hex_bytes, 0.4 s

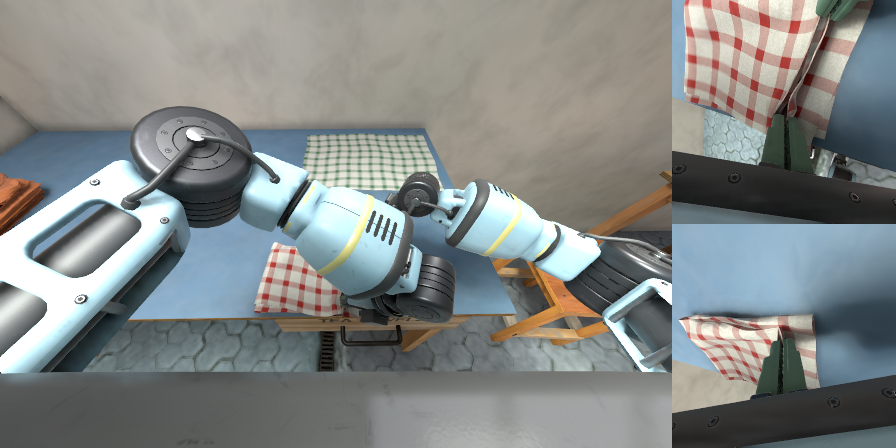R 49 470 279, -51 85 -11, 86 50 -6, 2. L 25 472 164, -47 86 21, 87 49 -5, 3. Base. Head 0 52. Camera 1305, 0 78 62, 100 0 0

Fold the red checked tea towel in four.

80C8988147E9803805FFF7F68818117F57FF7FDF2D800800800800800
